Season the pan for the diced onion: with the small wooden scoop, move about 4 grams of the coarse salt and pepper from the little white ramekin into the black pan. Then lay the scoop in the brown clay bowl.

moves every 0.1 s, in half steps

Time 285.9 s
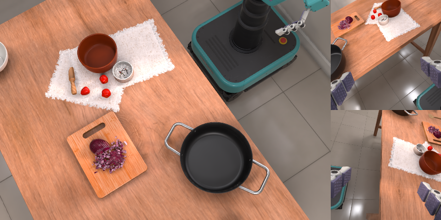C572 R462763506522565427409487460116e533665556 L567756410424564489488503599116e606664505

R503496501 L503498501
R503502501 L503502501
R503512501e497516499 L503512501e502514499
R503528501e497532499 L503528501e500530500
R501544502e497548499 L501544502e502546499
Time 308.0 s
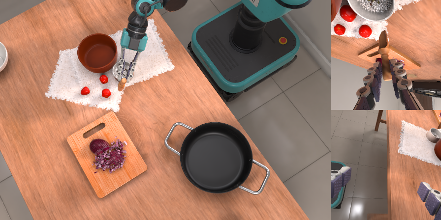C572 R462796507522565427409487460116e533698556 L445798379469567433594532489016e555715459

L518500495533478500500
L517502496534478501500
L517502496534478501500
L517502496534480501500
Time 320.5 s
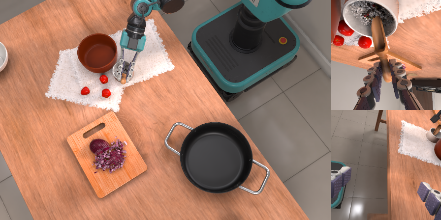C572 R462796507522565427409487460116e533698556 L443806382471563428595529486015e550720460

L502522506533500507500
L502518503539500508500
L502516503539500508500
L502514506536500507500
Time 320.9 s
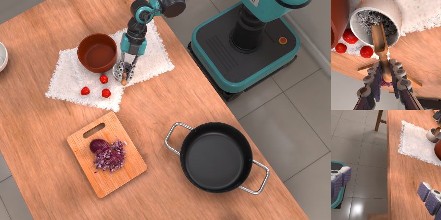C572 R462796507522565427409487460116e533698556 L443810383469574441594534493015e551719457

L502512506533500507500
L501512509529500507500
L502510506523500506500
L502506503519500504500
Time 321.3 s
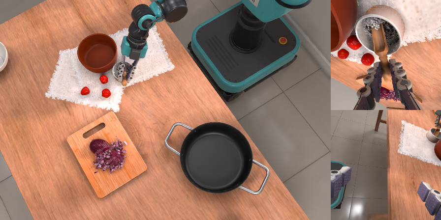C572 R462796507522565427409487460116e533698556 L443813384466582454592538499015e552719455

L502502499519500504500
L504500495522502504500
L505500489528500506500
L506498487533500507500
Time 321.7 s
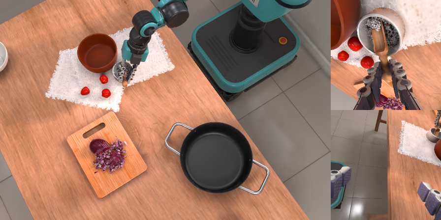C572 R462796507522565427409487460116e533698556 L443814383463587466591540504015e553720452

L504498485536500507500
L507500481539500508500
L508498480540498510500
L511498476543494510500
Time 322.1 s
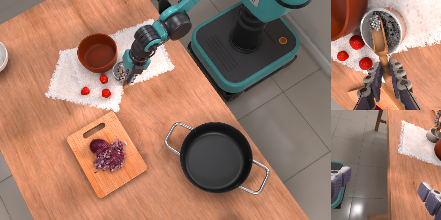C572 R462796507522565427409487460116e533698556 L444814381460590482590542513015e553722446

L517496475544488512500
L519494475542482513500
L524490479540478514500
L526486485538476513500
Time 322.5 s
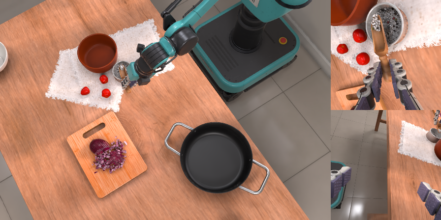C572 R462796506522565427409487460116e533698556 L446814377455589500585543530015e555725439

L522484490531478511500
L517486493522482507500
L511490498512488504500
hold
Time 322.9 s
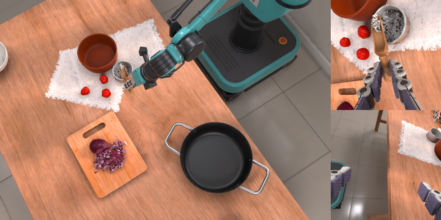C572 R462796506522565427409487460116e533698556 L449812376450586508579541546015e557725437

L503494501503498501500
hold
hold
hold
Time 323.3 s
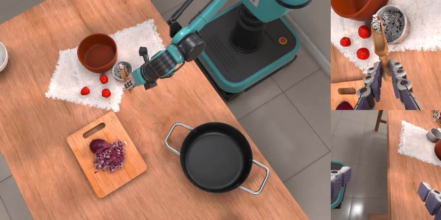C572 R462796506522565427409487460116e533698556 L449812376450586508578541546015e558725437

L503498501
hold
L506492498500498500500
L511484495500496500500
L524468489501488502500
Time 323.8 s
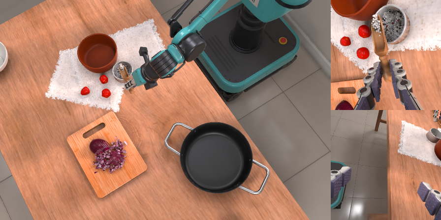C572 R462796506522565427409487460116e533698556 L449812375450586508578541547015e558725437

L537452483501482502500
L550444474501478502500
L562442464501478502500
L574450449500480500500
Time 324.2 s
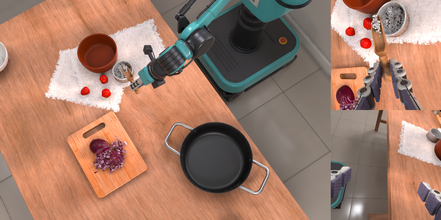C572 R462796507522565427409487460116e533698556 L456804372449586503572541555015e564719439

L584462432497484499500
L591474420496488498500
L599484410496490498500
L603488405496492498500
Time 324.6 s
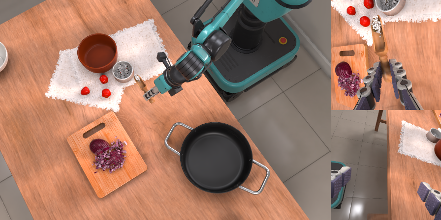C572 R462796506522565427409487460116e533698556 L470799360449586498568542560015e570715438

L604490404495492496500
L604490404495494496500
L604490404495494496500
L606490403495494496500
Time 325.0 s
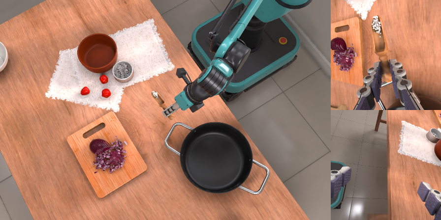C572 R462796506522565427409487460116e533698556 L487798344451587494566542562015e576715433

L605490401495492496500
L603490403494492494500
L603490403491492494500
L602490404489492491500
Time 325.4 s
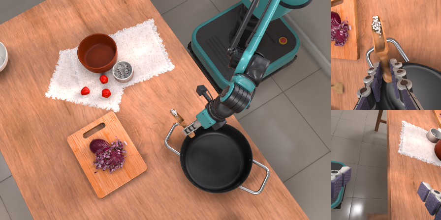C572 R462796506522565427409487460116e533698556 L504797328453588490565542563015e581718427

L602490404484490487500
L600490405478488481500
L597490407473486477500
L593488409470486472500
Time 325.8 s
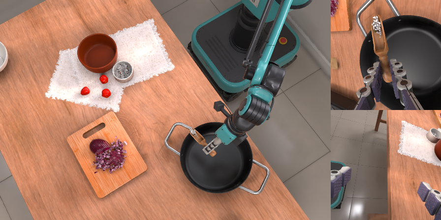C572 R463796506522565428409487460116e533698556 L520796312462590479565543563015e585720423

L587490414467486469500
L576494423467488464500
L561498436466490463500
L544504454467492462500
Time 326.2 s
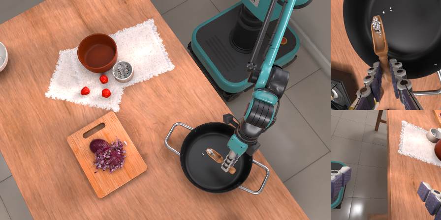C572 R463796506522565428409487460116e533698556 L532796300478590463568542561015e585721422

L529508471469494461500
L516512484469494461500
L506512494470496458500
L497512502470496458500
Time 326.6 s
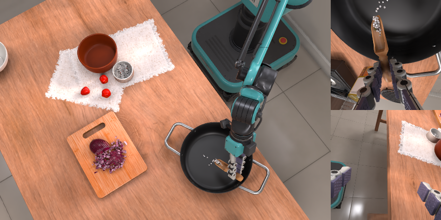C572 R463796506522565428409487460116e533698556 L537798294501584446575535556015e581721423

L491510508471496459500
L487508513469496461500
L484504516470496462500
L482502517473498467500
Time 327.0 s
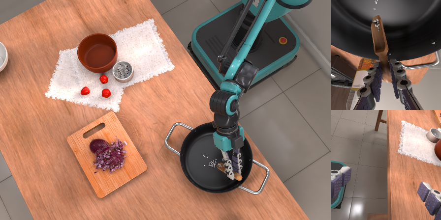C572 R462796506522565428409487460116e533698556 L536800295519572433581526552015e575722425

L486500514479498476500
L491498511487498484500
hold
L499496503498500497500
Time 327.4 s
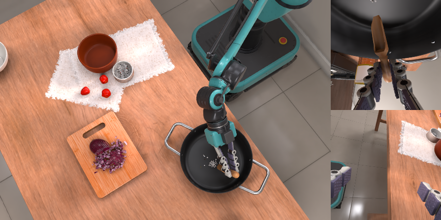C572 R462796506522565428409487460116e533698556 L534801297528563428583522551015e572724425

L499498503499500498500
hold
hold
L501496502
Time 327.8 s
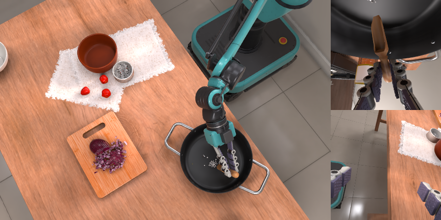C572 R462796506522565428409487460116e533698556 L534801297528563427583521551015e571724425

hold
hold
hold
hold
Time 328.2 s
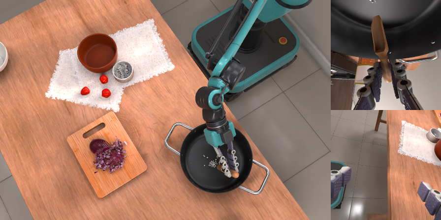C572 R462796506522565428409487460116e533698556 L534801297528563427583521551015e571724425

L497488509503500505500
L492476517508500509500
L482458531517498515500
L473442547524498522500
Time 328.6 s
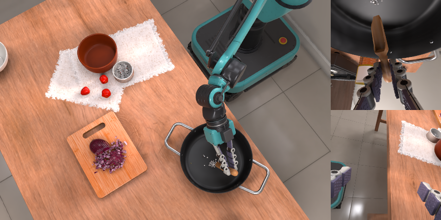C572 R462796506522565428409487460116e533698556 L532799299526566430582523552015e572722427

L462436559529498526500
L453438570530498528500
L441450578528496527500
L429464585524496525500
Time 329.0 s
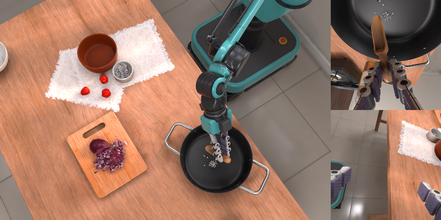C572 R463796506522565428409487460116e533698556 L525789309516580442578525557015e575717432

L421480594520496523500
L412492599518498519500
L407498602516498516500
L406502604513498513500
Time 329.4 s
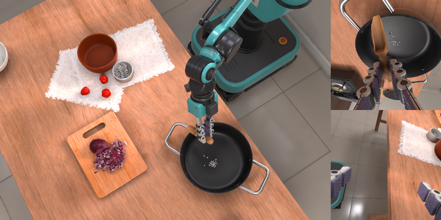C572 R462796506522565428409487460116e533698556 L513787322509586450574528561015e573714437

L406502604509498511500
L406502604506498508500
L406502604501498504500
L406502604497498499500
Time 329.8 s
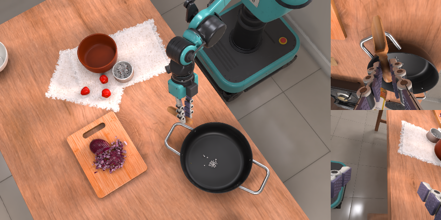C572 R462796506522565428409487460116e533698556 L496788340504589454572529563015e569713443

L406502604491498494500
L407502602489498491500
L406502601484498487500
L406502601483498485500
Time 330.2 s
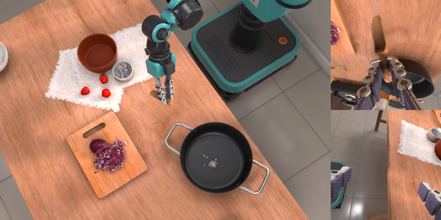C572 R462796506522565428409487460116e533698556 L482789355508586450572530563015e561714449

L408502600480498484500
L411506597479500483500
L418512593476500482500
L425522586474502479500
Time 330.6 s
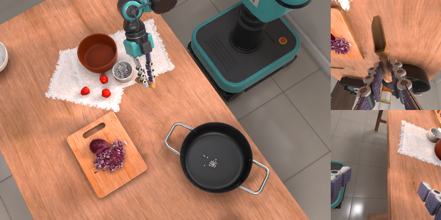C572 R462796507522565428409487460116e533698556 L465790372517578440575530559015e550721455

L434532578473502477500
L443536566473502477500
L458532552478502481500
L472524538483500485500
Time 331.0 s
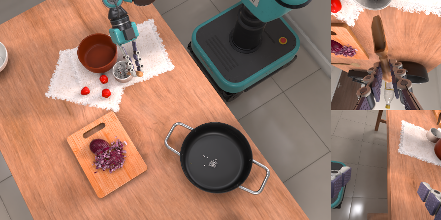C572 R462796507522565428409487460116e533698556 L455795383524567430579529555015e539732460

L486514522490500492500
hold
hold
hold
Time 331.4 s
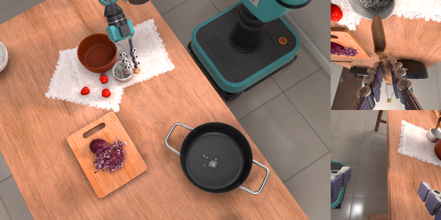C572 R462796507522565427409487460116e533698556 L452798387527561426580528553015e536736461

hold
L503502501
L500510500
L497522502
L493534504
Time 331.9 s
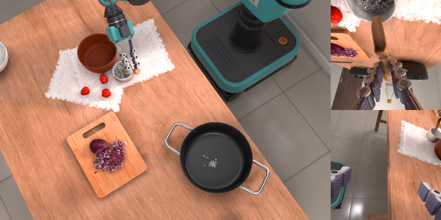C572 R462796507522565427409487460116e533698556 L452800387527561426580528553015e535737461

L491538508501500502500
L489538509503500505500
L493530507511500512500
L496524505516500521500
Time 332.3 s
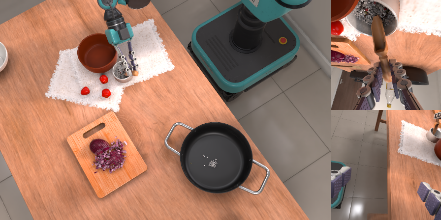C572 R462796507522565427409487460116e533698556 L450806388527562426580529553015e534740461

L499520503522500529500
L499518503524502532500
L499516503524500532500
L498516504523500531500
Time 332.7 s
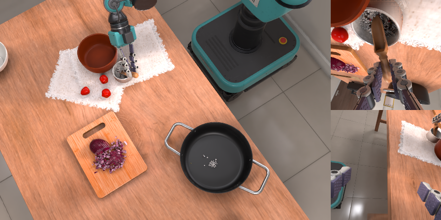C572 R462796507522565427409487460116e533698556 L449810389515575435575535557015e538733460

L498514504520500527500
L498512504518500524500
L499508503515500519500
L501506502513500516500
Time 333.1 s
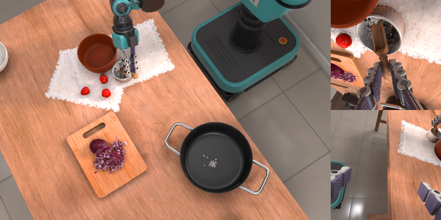C572 R462796507522565427409487460116e533698556 L449813389504582443569539561015e542728458

L503502498513500516500
L508500494516500521500
L512498492519500526500
L514498493522502529500
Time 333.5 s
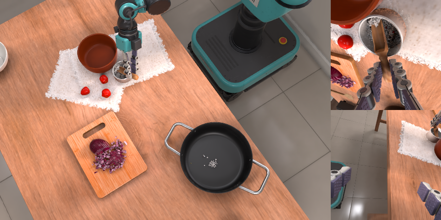C572 R462796507522565427409487460116e533698556 L449814389495586450565541564015e546724457

L517500489524502532500
L520500487525502534500
L522500483526500536500
L526496481529502536500
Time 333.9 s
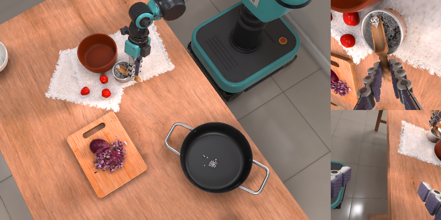C572 R462796507522565427409487460116e533698556 L451814387481590460559543568015e553718454

L526492478530504538500
L525486476531506539500
L526476473529506536500
L527462472524506532500
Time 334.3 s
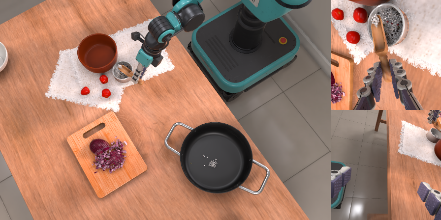C572 R462796507522565427409487460116e533698556 L455813383459588477551543575015e561714450

L533448466516506521500
L541436461509504513500
L553436450
L564444438501500502500
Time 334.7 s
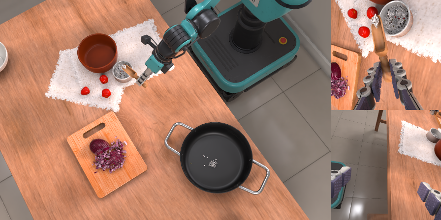C572 R462796506522565427409487460116e533698556 L461804377450586485549542577015e569710448

L579460424499500498500
L589472410498500497500
L598482401498500497500
L603486398497500495500
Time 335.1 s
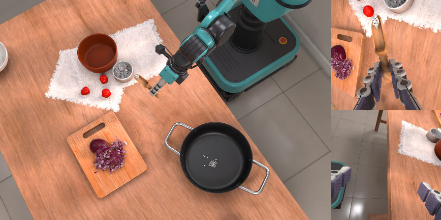C572 R462796506522565427409487460116e533698556 L472799366451586485549542577015e574708445

L606490396495500496500
L606490396495500496500
L605490394495498496500
L605490394496498493500
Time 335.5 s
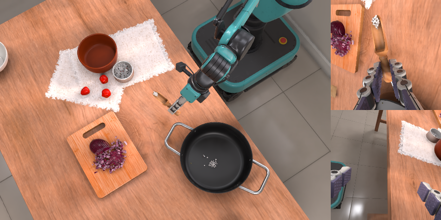C572 R462796506522565427409487460116e533698556 L491798347453587483550542575015e580709440

L605490394496498493500
L606490396493500493500
L608490399492500491500
L609490404487500487500
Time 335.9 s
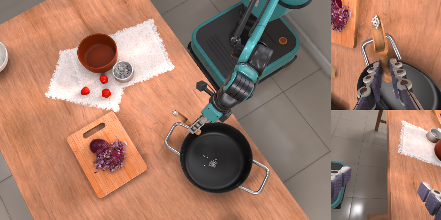C572 R462796506522565427409487460116e533698556 L506797332456588481551542575015e584712433

L612488409482500481500
L614488412478500474500
L615488416473500467500
L612490423470498462500
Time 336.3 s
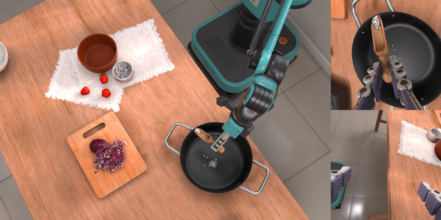C572 R463796506522565428409487460116e533698556 L527796315467590471557543570015e587714429

L600494434469498461500
L583498445468498459500
L560504460470498458500
L538510475468498456500
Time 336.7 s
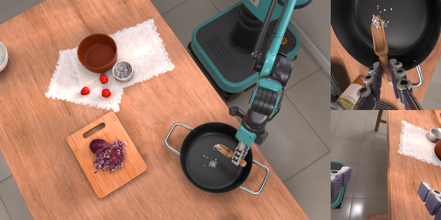C572 R463796506522565428409487460116e533698556 L541796305487589456566541563015e588714429

L518512488470498455500
L507514496470496455500
L497512502470496455500
L491510508471496457500
